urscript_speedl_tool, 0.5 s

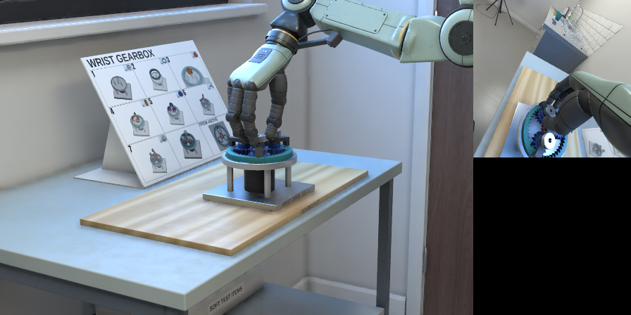R 39 307 1438, -2 100 0, -76 -2 -65, 29, tips 19 32 148, 30 80 150, 8 80 150, -13 48 79. Camera 451, 0 24 97, 100 2 0

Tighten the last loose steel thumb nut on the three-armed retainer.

speedl(in_tool([-0.003, 0.000, -0.001, 0.00, 0.02, -1.08]), a=5)
rq_move(192)
set_thumb([0.000, 0.000, 0.000])
set_index([0.000, 0.000, 0.000])
set_middle([0.000, 0.000, 0.000])
set_ring([0.000, 0.000, 0.000])
